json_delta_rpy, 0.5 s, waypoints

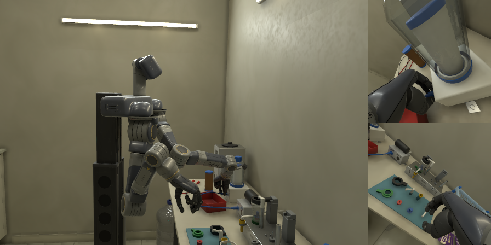R 269 -370 194, 1 0 -100, 99 16 1, 23, tips 15 28 124, 24 66 126, 7 66 125, -10 40 66, -21 40 59. L 472 239 47, 6 4 -100, 34 -94 -2, 7, tips 12 -36 122, 24 -58 126, 5 -59 126, -10 -43 56, -22 -41 51. Base. Camera 274 -1431 622, -2 99 -10, 100 3 2

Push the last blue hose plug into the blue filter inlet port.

{"right": {"position": {"x": 1.9, "y": -0.3, "z": -0.6}, "rotation": {"roll": 0.0, "pitch": 0.2, "yaw": 0.0}, "thumb": {"thumb_x": 0.0, "thumb_y": 0.1, "thumb_z": 0.0}, "index": {"index_x": 0.0, "index_y": 0.1, "index_z": 0.0}, "middle": {"middle_x": -0.1, "middle_y": -0.2, "middle_z": 0.0}, "little": {"little_x": 0.3, "little_y": 0.0, "little_z": 0.0}}, "left": {"position": {"x": 14.5, "y": -10.3, "z": -2.5}, "rotation": {"roll": -0.5, "pitch": -1.2, "yaw": -1.6}, "grip": 0.00, "thumb": {"thumb_x": 9.9, "thumb_y": -40.9, "thumb_z": -24.8}, "index": {"index_x": -6.9, "index_y": 28.4, "index_z": -14.5}, "middle": {"middle_x": -1.2, "middle_y": 26.0, "middle_z": -15.7}, "ring": {"ring_x": -0.1, "ring_y": -0.3, "ring_z": -0.2}, "little": {"little_x": 0.4, "little_y": 0.0, "little_z": 0.0}}, "base": {"forward": -0.1, "left": 0.0, "turn_left": 0.0}}
